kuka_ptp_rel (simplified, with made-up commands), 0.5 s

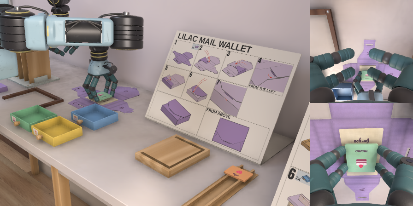R joints 88 44 -102 114 83 -78 -105, 411 -131 19, 0 0 -100, -100 6 0, 50, tips 19 -33 131, 19 34 131, -19 33 131, -19 -33 131. L joints 140 13 -134 112 -46 55 62, 391 52 133, 0 1 -100, 100 -5 0, 20, tips 19 18 109, 19 -18 109, -19 -18 109, -19 18 109. Torso joints 610. Base. Camera -409 -1157 521, 68 63 -38, 68 -73 0

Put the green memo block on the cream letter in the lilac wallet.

R: PTP_REL {A1 0.92, A2 0.37, A3 0.89, A4 0.65, A5 1.16, A6 -1.16, A7 0.03}
R: GRIP(63.0)
R: SET_thumb({thumb_x 0.0, thumb_y -15.4, thumb_z 1.7})
R: SET_index({index_x 0.0, index_y 20.3, index_z 2.8})
R: SET_middle({middle_x 0.0, middle_y 20.1, middle_z 2.8})
R: SET_ring({ring_x 0.0, ring_y -19.9, ring_z 2.8})
L: GRIP(20.1)
